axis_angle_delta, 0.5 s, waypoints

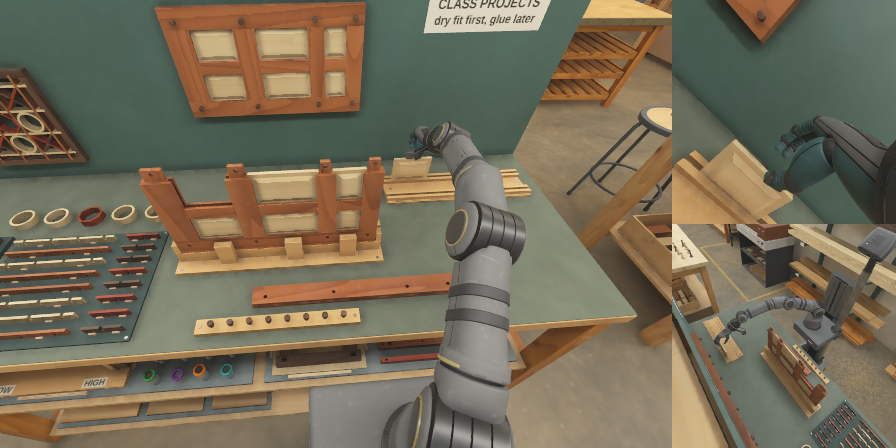R 752 -143 970, 34 -1 -94, 94 -1 34, 28, tips 12 19 104, 20 59 105, 5 59 105. Base. Head -5 48. Camera 19 151 1493, 67 -6 -74, -9 -100 0

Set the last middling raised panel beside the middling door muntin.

position: 0.0 0.0 -4.9; rotation: -0.08 -1.00 0.04 0.5; gripper: 2.8; thumb: 0.0 0.1 0.0; index: 0.0 0.0 0.0; middle: 0.0 0.0 0.0
base: 0.0 0.0 0.0
head: -0.1 0.0
